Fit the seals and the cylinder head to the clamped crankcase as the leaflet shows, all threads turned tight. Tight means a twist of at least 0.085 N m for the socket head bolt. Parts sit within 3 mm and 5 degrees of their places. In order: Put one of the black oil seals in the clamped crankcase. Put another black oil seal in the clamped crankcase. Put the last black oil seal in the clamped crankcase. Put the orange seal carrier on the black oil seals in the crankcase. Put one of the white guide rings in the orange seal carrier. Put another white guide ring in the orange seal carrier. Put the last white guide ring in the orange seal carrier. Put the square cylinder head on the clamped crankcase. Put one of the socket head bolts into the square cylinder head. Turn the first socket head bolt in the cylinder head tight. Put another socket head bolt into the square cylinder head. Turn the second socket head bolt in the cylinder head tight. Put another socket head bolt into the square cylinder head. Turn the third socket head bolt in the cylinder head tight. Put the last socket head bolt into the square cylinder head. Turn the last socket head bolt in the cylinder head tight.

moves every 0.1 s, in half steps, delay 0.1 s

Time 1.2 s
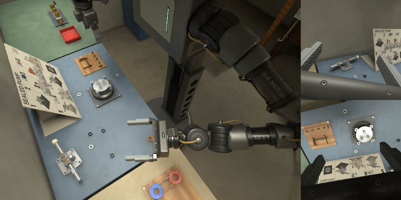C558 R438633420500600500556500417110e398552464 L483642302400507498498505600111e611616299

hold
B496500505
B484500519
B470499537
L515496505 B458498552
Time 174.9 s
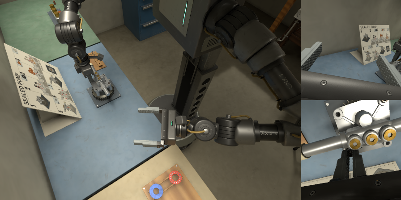C558 R423691403500600500549500413008e419601459 L490641315401507508508505600111e618615299

R500498500500492500500
R500500500500450500500
R500500500500404500500
R500500500500380500500
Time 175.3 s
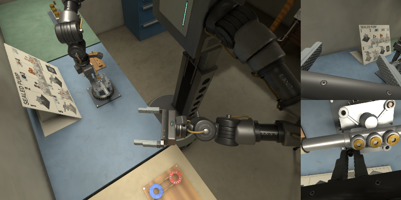C558 R423691403500600500575500433012e419600458 L490641315401507508508505600111e618615299

R500500500500376500500e502470495
R501500502500374500500
R500498500500374500500
R501500502500374500500e502468488
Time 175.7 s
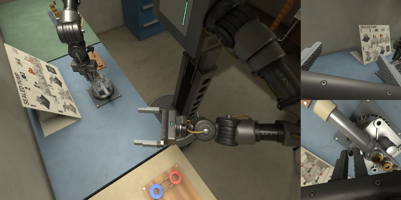C558 R423691403500600500600500505012e419595457 L490641315401507508508505600111e618615299

R500500500500372500500
R500500500500374500500
R500498500499374498500e507470486
R499500503500372500500
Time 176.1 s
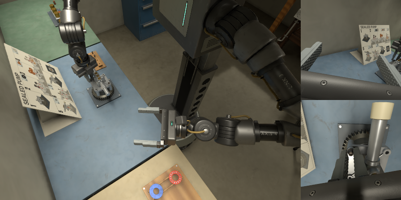C558 R423691403500600500549500587012e420588454 L490641315401507508508505600111e618615298

R501500502498374501500
R503500501500374500500e505484491
R500498500500374500500
R499500498500374500500e500496500
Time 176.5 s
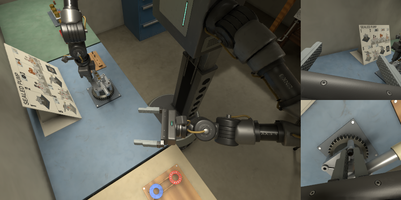C558 R423691403500600500473500596012e421584452 L490641315401507508508505600111e618615299

R500500500500374500500e500502500
R499500503500374500500e500502500
R498500501500374500500e500502500
R500500500499374498500e500502500
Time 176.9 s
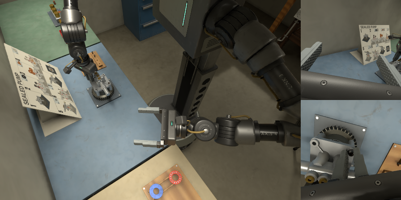C558 R423691403500600500404500529012e421583452 L490641315401507508508505600111e618615298

R500500500499374498500e500500500
R501500502500374500500e496502506
R501500502498374501500
R501500502500374500500e500498500
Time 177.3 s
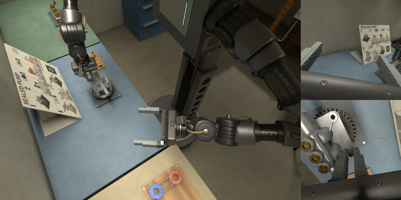C558 R423691403500600500417500444012e421583452 L490641315401507508508505600111e618615299

R500498500500374500500
R500500500500372500500
R500498500500380500488
R501498502500424500500
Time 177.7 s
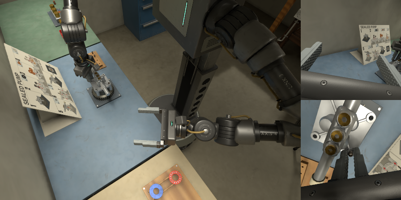C558 R423691403500600500491500400009e423580449 L490641315401507508508505600111e618615299

R500500500500470500500
hold
R500500500500508500500
R500500500500550500500
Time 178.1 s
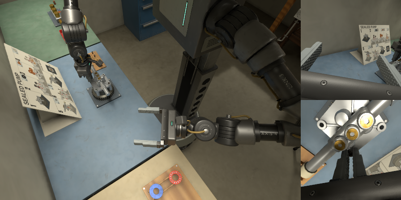C558 R423691403500600500502500400009e423579449 L490641315401507508508505600111e618615299

R500500500500596500500
R500500500500622500500
R500500500500626500500
R500500500500626500500
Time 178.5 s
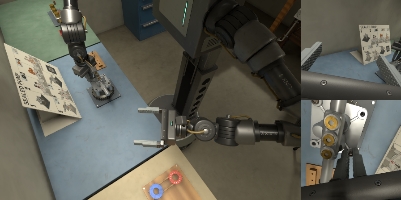C558 R423691403500600500433500426009e421585452 L490641315401507508508505600111e618615299

R500500500500626500500
R500500500500626500500
R500500500500628500500e495524513 Le500500500
R500500500500626500500
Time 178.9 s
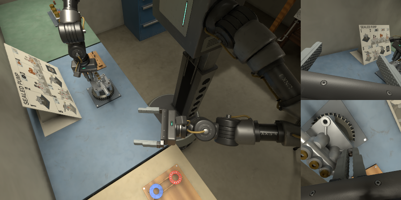C558 R423691403500600500400500506009e419591455 L490641315401507508508505600111e618615299

R503498501500626500500
R503498501500628500500
R503498501500626500500
R503498501500628500500e499516507
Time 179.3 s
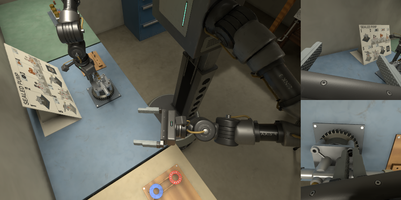C558 R423691403500600500443500582009e419597458 L490642315401507508508505600111e618615298

R502498499500626500500e500504500
R502498499500626500500e500498496
R502498499500626500500e500502500
R502498499500628500500e500502500
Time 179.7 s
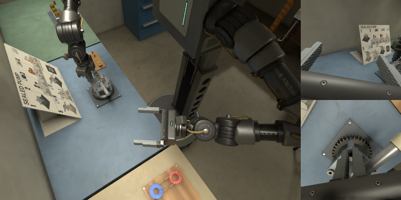C558 R423691403500600500528500596009e419598458 L490641315401507508508505600111e618615298

R502498499500626500500e501496502
R502498499500626500500e501490497
R502498499500626500500
R502498499500628500500e500502500
